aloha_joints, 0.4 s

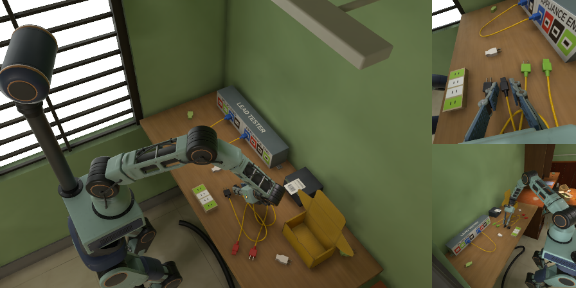R joints 31 57 -2 84 40 69 35, 514 -116 39, 2 67 -74, 100 -3 0, 31. Torso joints 360. Base. Camera -63 -806 1378, 35 54 -76, 85 -53 1
[0.547, 1.003, -0.027, 1.467, 0.690, 1.206, 0.604, 0.22, 0.360, 0.000, 0.000, 0.000]

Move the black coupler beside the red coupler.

[0.549, 1.023, -0.025, 1.462, 0.693, 1.192, 0.593, 0.22, 0.360, 0.000, 0.000, 0.000]
